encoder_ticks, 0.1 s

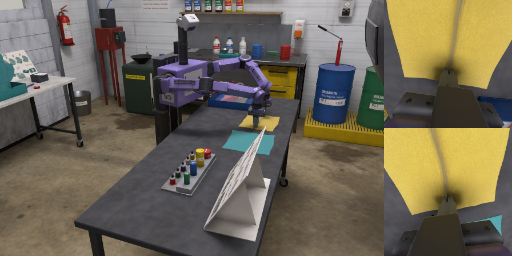R joints 96 -11 63 49 -41 -88 -21, 556 88 14, 0 0 -100, 98 20 0, 2. L joints 104 55 62 99 -60 -87 -12, 515 283 14, 0 0 -100, -98 -20 0, 2. Torso joints 672. Base. Camera 1373 -1625 817, -56 72 -40, 79 61 -2
3141,1917,2769,2601,1582,1051,1812,2,3226,2679,2758,3175,1369,1063,1909,2,672,0,0,2048

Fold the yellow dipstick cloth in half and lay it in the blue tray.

3166,1927,2776,2622,1598,1038,1823,0,3254,2687,2758,3188,1390,1039,1925,0,672,0,0,2048
